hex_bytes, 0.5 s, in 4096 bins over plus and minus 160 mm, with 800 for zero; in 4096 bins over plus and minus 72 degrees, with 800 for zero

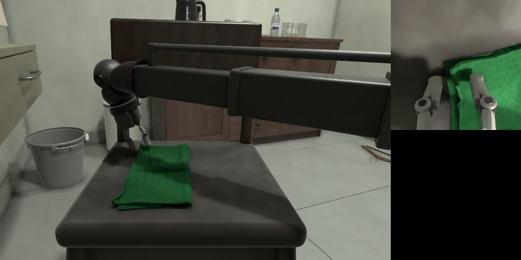R -141 267 651, 30 95 10, 95 -31 1, 30. Camera 755, 1 32 95, 100 -3 0

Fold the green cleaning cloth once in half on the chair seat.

81A7CE7EF98095184590F
